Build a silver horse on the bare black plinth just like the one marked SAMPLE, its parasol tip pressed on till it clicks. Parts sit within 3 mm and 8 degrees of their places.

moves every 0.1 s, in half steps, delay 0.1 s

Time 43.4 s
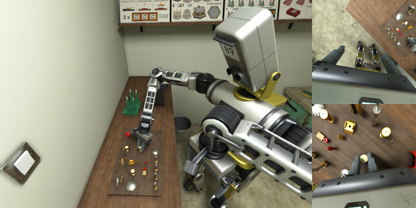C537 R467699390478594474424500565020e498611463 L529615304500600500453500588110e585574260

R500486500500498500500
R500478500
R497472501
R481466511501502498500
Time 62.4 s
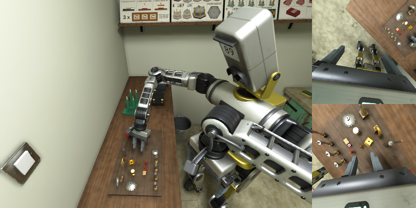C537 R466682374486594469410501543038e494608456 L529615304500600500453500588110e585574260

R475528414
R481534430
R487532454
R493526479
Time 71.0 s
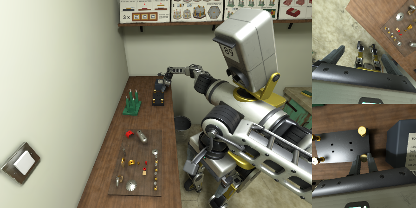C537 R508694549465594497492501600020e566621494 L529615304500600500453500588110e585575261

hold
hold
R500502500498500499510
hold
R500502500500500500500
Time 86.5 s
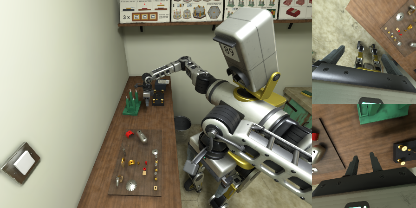C537 R477675469495600500506501600034e546605495 L529615304500600500453500588110e585575260

R493500396499498502500
R496500395501498503500
R496500395500500504500
R497502396
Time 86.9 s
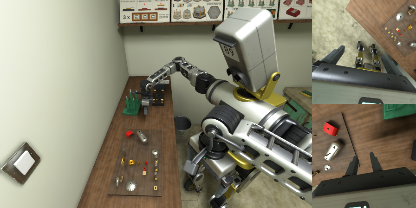C537 R475675446493600500506500600034e535605492 L529615304500600500453500588110e585575260

R497502396499500502500
R499502397
R502502396501500503500
R502502396500500504500e424500441
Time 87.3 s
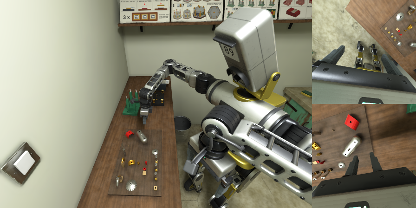C537 R474675423491600500506500600034e519605484 L529615304500600500453500588110e585575260

R503504394e426498433
R505504395498498504500e431498426
R506504396
R508504397501500503500
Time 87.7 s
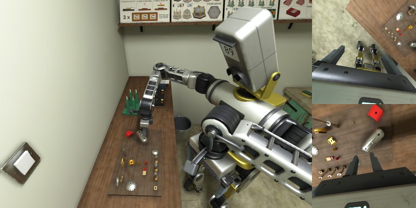C537 R475676399488599500505500600034e502606469 L529615304500600500453500588110e585575260

R510506398501500503500
R513506397500500504500
R514506398e464504405
R519508398e472506402
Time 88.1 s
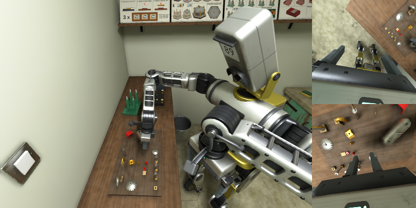C537 R477677376486599501505500600034e490607449 L529615304500600500453500588110e585575260

R521510399498498504500e480506399
R528512402500498504500e488510401
R534512408
R539514425499500502500
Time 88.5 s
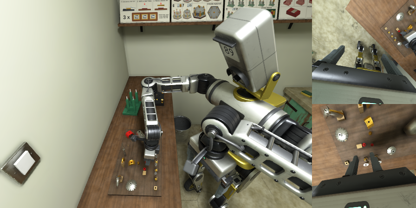C537 R483680354484599501504500600034e486609426 L529615304500600500453500588110e585575260

R542514447
R534510472499500502500
R523508489
R512504497
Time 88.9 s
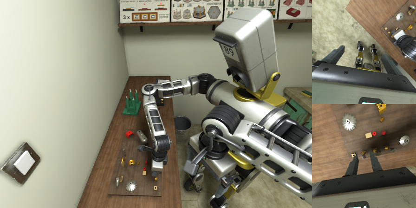C537 R490682344483598501505500600034e486612413 L529615304500600500453500588110e585575260

hold
hold
hold
R498508499498500499495
R498518499
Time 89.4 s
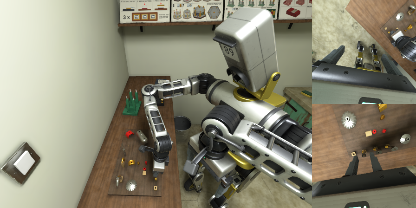C537 R491683344483598501505500600034e486612412 L529615304500600500453500588110e585575260

R500526500
R501530498500498500500
R501524498
R500516500
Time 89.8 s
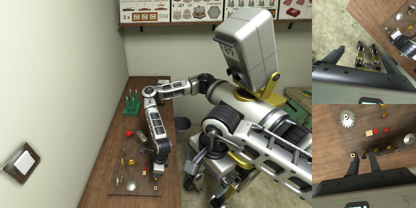C537 R491688344483599500504501600029e487615412 L529615304500600500453500588110e585575260

hold
hold
R500500500500500500494
hold
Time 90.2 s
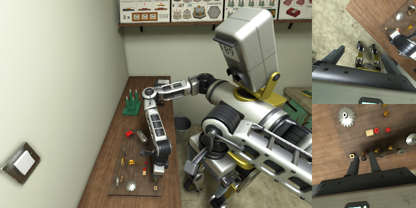C537 R491690344483599500504501600029e487616412 L529615304500600500453500588110e585575260

hold
R500500500500500500494
hold
R500500500500500500494
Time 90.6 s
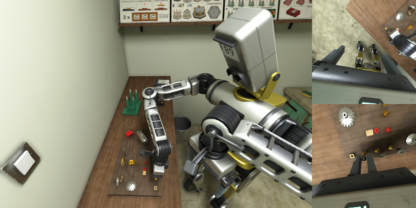C537 R491690344483599500504500600017e487616412 L529615304500600500453500588110e585575260

hold
R500500500500500500495
hold
R500500500500500500495
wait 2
R498490499
R498480499
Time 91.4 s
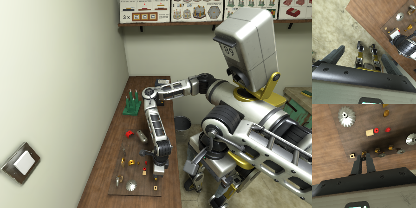C537 R491690344483599500504500600013e487616412 L529615304500600500453500588110e585575260

R500470500
R497464501
R481462511
R465462525
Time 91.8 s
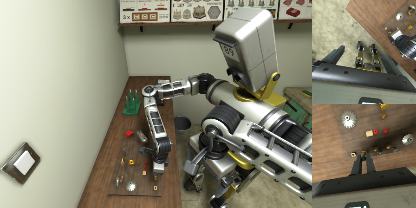C537 R491684344483599500504501600013e487613412 L529615304500600500453500588110e585575260

R457460552e493470559
R459458578e496466585
R468458593500502500500
R476464599
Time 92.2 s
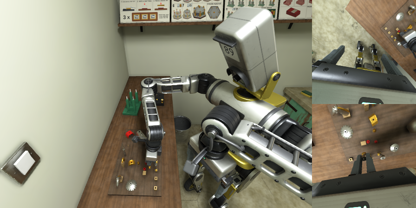C537 R483675355483599500504501600013e485607425 L529615304500600500453500588110e585575260

R479468601
R483470603
R489474604
R493476606
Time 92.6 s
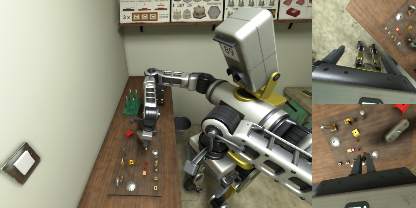C537 R478667377483599500504501600013e490603449 L529615304500600500453500588110e585575260

R493478606
R495478606
R497480606
R499482606
